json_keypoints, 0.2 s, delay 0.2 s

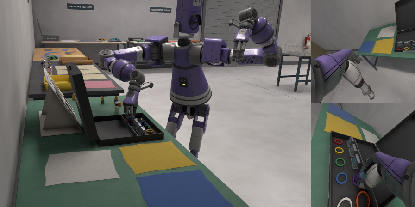R 497 -121 46, 0 0 -100, 100 8 0, 25, tips 15 26 124, 24 67 125, 6 66 125, -10 43 56. L 351 364 383, 0 0 -100, -100 0 0, 96, tips 15 12 123, 21 -106 124, 4 -106 125, -13 -107 122. Base. Camera 1854 599 556, -88 -38 -27, -41 91 3
{"right": {"points": [497.7, -121.1, 165.7, 474.5, -123.1, 45.8, 519.9, -119.6, 45.6], "thumb": [15.4, 25.8, 124.4], "index": [23.8, 66.7, 124.9], "middle": [5.8, 65.8, 125.3], "ring": [-10.0, 42.9, 55.8]}, "left": {"points": [350.9, 364.2, 502.8, 292.8, 364.3, 382.9, 408.8, 364.2, 382.8], "thumb": [15.0, 12.0, 123.1], "index": [21.1, -105.7, 124.2], "middle": [4.0, -106.2, 125.3], "ring": [-12.6, -106.9, 121.5]}, "base": [0.0, 0.0, 0.000]}

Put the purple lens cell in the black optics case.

{"right": {"points": [497.6, -121.1, 162.9, 481.9, -122.5, 42.9, 512.3, -120.2, 42.8], "thumb": [15.5, 35.1, 122.3], "index": [23.2, 62.7, 123.9], "middle": [5.7, 60.6, 123.3], "ring": [-10.0, 43.0, 55.8]}, "left": {"points": [350.8, 364.2, 502.9, 292.7, 364.3, 382.9, 408.7, 364.2, 382.8]}, "base": [0.0, -0.3, 0.000]}
